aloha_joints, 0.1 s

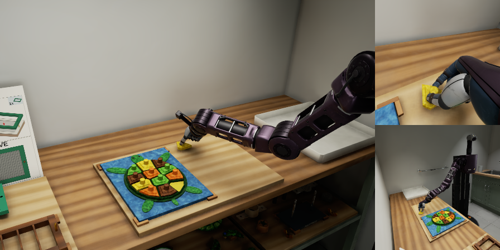R joints 7 33 43 64 -19 -61 100, 303 -689 49, 40 -33 -85, -63 -77 0, 4, tips 13 27 105, 13 51 105, 5 37 57, -9 34 51, -18 34 46. Torso joints 769. Base. Camera 684 374 679, -31 -84 -45, -94 33 4
[0.118, 0.568, 0.754, 1.115, -0.326, -1.061, 1.749, 0.05, 0.013, 0.027, 0.105, 0.013, 0.051, 0.105, 0.005, 0.037, 0.057, -0.009, 0.034, 0.051, -0.018, 0.034, 0.046, 0.769, 0.000, 0.000, 0.000]

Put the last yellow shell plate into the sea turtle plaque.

[0.148, 0.562, 0.748, 1.079, -0.376, -1.072, 1.800, 0.00, 0.013, 0.029, 0.104, 0.013, 0.049, 0.105, 0.005, 0.037, 0.058, -0.009, 0.034, 0.051, -0.018, 0.033, 0.047, 0.769, 0.000, 0.000, 0.000]
